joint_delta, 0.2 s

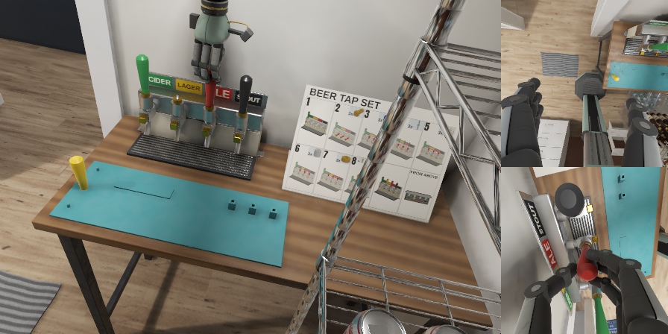R joints 101 34 -119 60 -75 19 -57, 652 -365 283, 0 -1 -100, -99 14 0, 26, tips 0 -18 144, 23 11 144, 0 25 147, -23 12 144. L joints 143 19 -128 93 -72 48 -115, 537 144 543, 0 0 -100, 0 -100 0, 126, tips 0 76 145, 23 -74 147, 0 -74 147, -23 -74 147. Torso joints 897. Base. Camera -111 -552 671, 75 5 -66, 17 -98 12

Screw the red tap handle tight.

R498501502498498496760485t500510497i500501501m500485496r500501501 L500500500500500500500500 B500500500
